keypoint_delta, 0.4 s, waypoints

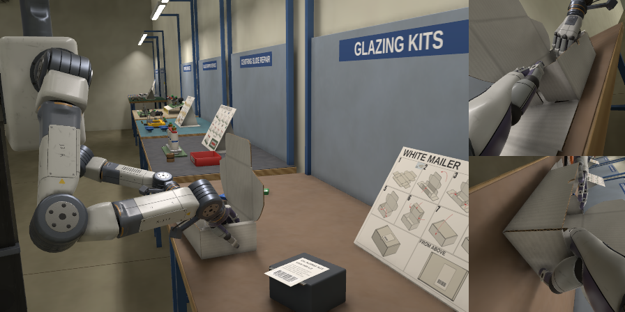R -14 450 1129, 56 80 20, -31 -2 95, 11, tips 14 38 122, 21 65 125, 4 64 125, -13 63 122, -27 63 109. L -139 473 1361, 34 81 -49, -65 57 50, 26, tips 49 -106 74, 27 -141 100, 4 -153 102, -18 -146 96, -40 -123 86. Base. Camera 480, -1 18 98, 100 3 0

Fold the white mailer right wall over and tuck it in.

R502502501501501496498501504t500498500i500502500m500502500r500503500l500504500 L502510499490505505498502500t502503504i501498497m500500500r498508508l500501501 B500500500
